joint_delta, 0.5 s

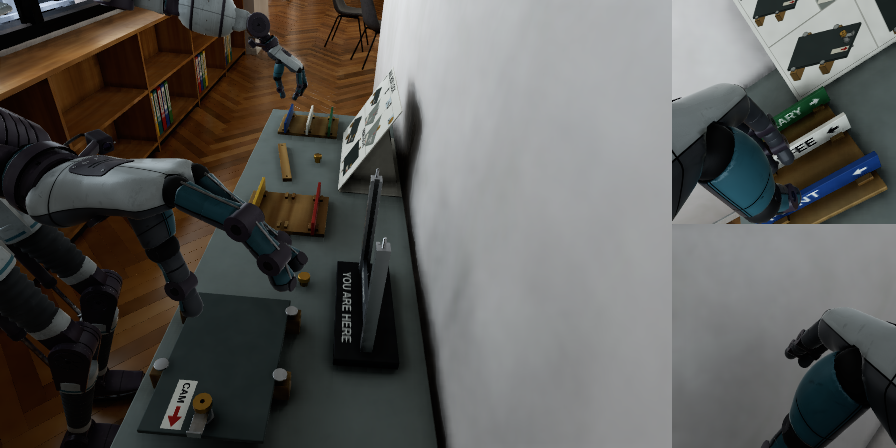R joints -9 46 38 135 11 -60 43, 525 -608 388, 57 -34 -75, 65 -37 67, 119, tips 21 -14 152, 30 130 154, 6 130 155. L joints 47 74 -43 77 92 -43 -21, 674 665 122, -1 -1 -100, -98 22 1, 24, tips 21 -35 153, 30 -80 155, 6 -80 154. Torso joints 533. Base. Camera 554 -896 663, 17 79 -58, 98 -16 7

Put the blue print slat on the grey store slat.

R500500500500499500500500t500500500i500500500m500500500 L482484497487496524490501t500500500m500500500 B500500500
